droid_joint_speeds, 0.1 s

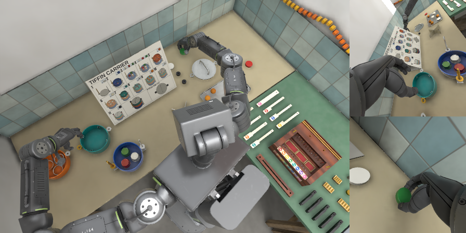R joints 56 53 -72 44 90 -32 -12, 609 -512 848, 0 -1 -100, 100 -7 0, 36, tips 12 14 105, 20 62 105, 5 62 105, -8 34 51, -17 33 46. L joints 103 71 -102 103 120 -61 -45, 482 267 1085, 0 0 -100, -34 94 0, 43, tips 13 -12 104, 20 -67 105, 6 -67 105, -8 -34 55, -18 -33 50. Torso joints 781. Base. Camera 4 165 2026, 26 -26 -93, -71 -71 0

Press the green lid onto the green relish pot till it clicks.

[0.46, 0.37, -0.15, 0.60, -0.25, -0.41, 0.45, 0.74, 0.000, 0.000, 0.000, 0.000, 0.000, 0.000, 0.000, 0.000, 0.000, -0.009, -0.001, -0.018, 0.001, 0.000, -0.012, 0.00, 0.00, 0.00, -0.01, 0.00, 0.00, 0.00, 0.47, 0.000, 0.000, 0.000, 0.000, 0.000, 0.000, 0.000, 0.000, 0.000, 0.000, 0.000, 0.000, 0.000, 0.000, 0.000, 0.000, 0.000, 0.000, 0.00]
